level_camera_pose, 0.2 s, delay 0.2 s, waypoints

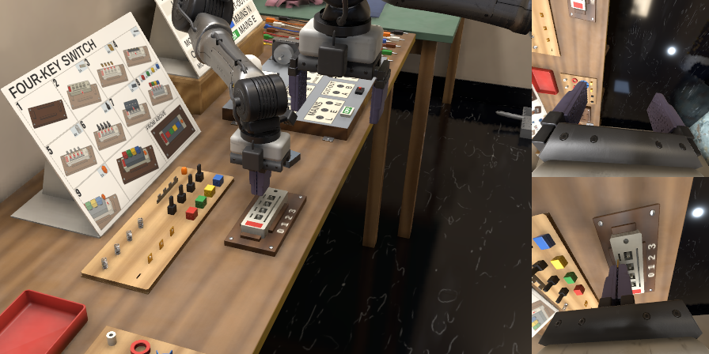R -9 661 1036, 0 100 0, 94 0 -34, 1. L 94 387 803, 0 100 0, 94 0 -34, 94. Base. Camera 1528, 0 53 85, 100 0 0
R498665509500600500594500466001 L523597451500600500594500466094 B500500500

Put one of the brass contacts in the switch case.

R498666509500600500594500466001
